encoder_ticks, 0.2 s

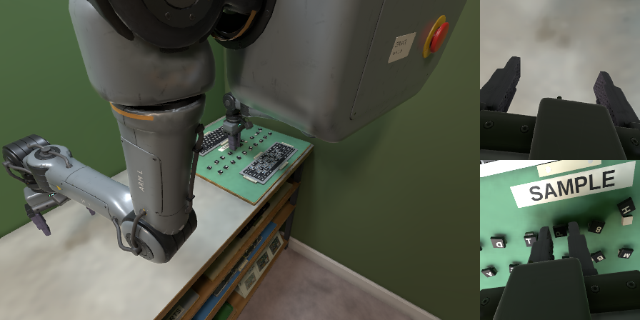R joints 14 0 -2 73 -9 -87 -2, 512 -223 39, 0 0 -100, 22 -97 0, 22. L joints 5 2 22 94 1 -100 -23, 433 409 104, 0 0 -100, 0 -100 0, 94. Torso joints 594. Base. Camera -187 342 606, 62 -53 -58, -65 -76 0
2212,2049,2027,2876,1941,1057,2027,22,2106,2074,2297,3118,2064,914,1782,94,594,0,0,2048

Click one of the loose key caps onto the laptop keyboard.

2214,2051,2025,2864,1942,1067,2028,22,2106,2074,2297,3118,2064,914,1782,94,594,0,0,2048
